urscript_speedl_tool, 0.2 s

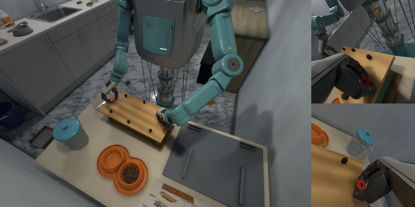R -287 641 587, 0 100 0, -89 0 -45, 24, tips 14 24 124, 21 64 126, 4 63 125. L 28 641 415, 0 100 0, 60 0 -80, 23, tips 17 -26 124, 22 -64 125, 4 -64 125. Base. Camera 787, -2 76 65, 100 3 0

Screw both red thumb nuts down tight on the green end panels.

speedl(in_tool([-0.001, 0.000, 0.002, 0.00, 0.00, -1.20]), a=5) # right
rq_move(183) # right
set_thumb([0.001, -0.012, 0.001]) # right
set_index([0.001, 0.013, 0.000]) # right
set_middle([0.000, 0.012, 0.000]) # right
speedl(in_tool([0.002, 0.002, 0.003, -0.01, 0.01, -1.19]), a=5) # left
rq_move(186) # left
set_thumb([-0.002, 0.005, 0.000]) # left
set_index([0.001, -0.013, 0.000]) # left
set_middle([0.000, -0.010, 0.000]) # left
set_base([0.000, 0.000, 0.00])
